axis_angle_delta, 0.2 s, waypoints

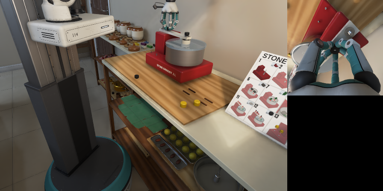R 304 602 1105, 0 0 -100, 70 72 0, 21, tips 0 -19 146, 16 -8 146, 14 11 145, -10 16 146, -19 -2 146. Base. Camera 755 -560 1347, -41 75 -53, 88 48 0

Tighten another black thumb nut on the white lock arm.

position: 0.0 0.0 0.3; rotation: 0.06 0.00 -1.00 1.1; gripper: 0.8; thumb: 0.0 0.0 -0.1; index: -0.1 0.1 0.0; middle: -0.2 0.0 0.0; ring: 0.1 -0.1 0.0; little: 0.2 -0.1 0.0
base: 0.0 0.0 0.0
